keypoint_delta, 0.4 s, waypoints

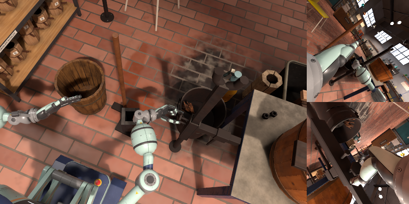R 213 1082 375, 94 -12 -32, 34 44 83, 43, tips 15 7 124, 15 86 125, 7 44 74, -10 41 66. L -309 919 310, 89 0 -45, -45 -3 -89, 28, tips 55 -104 75, 26 -140 101, 5 -154 102, -18 -145 97. Camera 1719, 6 92 39, 100 -7 0

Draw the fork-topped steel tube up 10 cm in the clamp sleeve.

R500500500501503506497497495t500504500i500494500m500500500r500500500 L500500500498500496502500504t500500500i501498497m500500500r500500500
